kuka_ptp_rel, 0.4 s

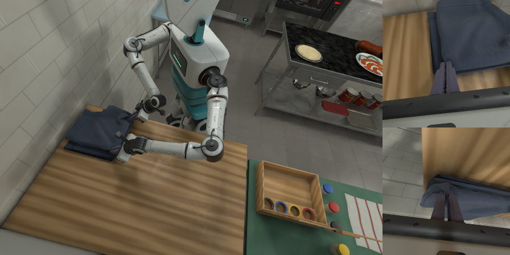R joints 90 -18 -113 85 -117 96 -43, 446 65 898, 57 -31 -76, 50 87 2, 7. L joints 78 63 -97 98 -89 33 -7, 570 234 900, 47 -46 -75, -63 -77 7, 3. Torso joints 393. Base. Camera 497 722 1805, -34 -44 -83, -90 41 15

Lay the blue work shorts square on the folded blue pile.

R: PTP_REL {A1 -0.55, A2 0.13, A3 0.53, A4 -0.02, A5 -0.46, A6 0.51, A7 0.03}
R: GRIP(4.6)
L: PTP_REL {A1 0.01, A2 -0.01, A3 0.04, A4 -0.12, A5 0.36, A6 0.32, A7 -0.42}
L: GRIP(0.1)
